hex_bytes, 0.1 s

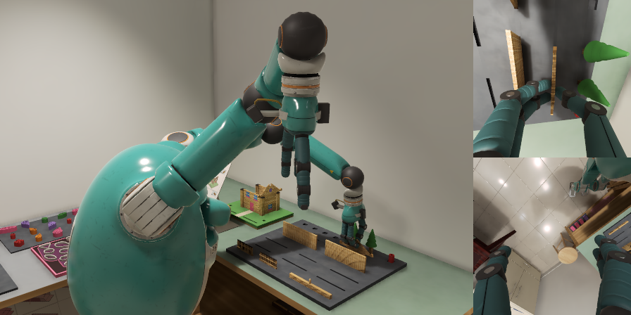R 100 264 748, 0 100 0, -1 0 100, 126, tips 0 -75 146, 12 74 147, -12 74 147. L 391 715 1444, 13 99 10, 76 -17 62, 4, tips 0 12 146, 12 -10 146, -12 -8 147. Base. Camera 789, 0 28 96, 100 0 0

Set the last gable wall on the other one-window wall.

800800800800800800000800800800800800800800800800800800800800800800FFF8007C47DA8008347E68008307E9800800800
